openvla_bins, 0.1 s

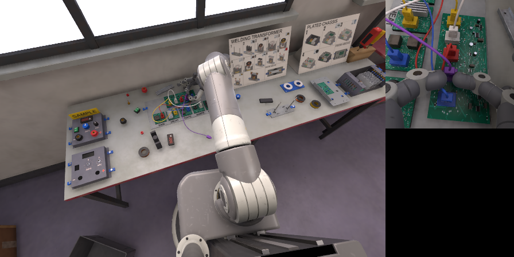R -30 -203 1057, -69 57 45, -37 -81 45, 7, tips 0 -16 160, 30 94 177, 0 14 161, -30 95 176. Base. Camera 853, 0 -50 -87

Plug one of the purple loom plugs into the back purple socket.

128 128 128 128 128 128 0 128 128 128 128 128 128 128 128 128 128 128 128 128 128 128
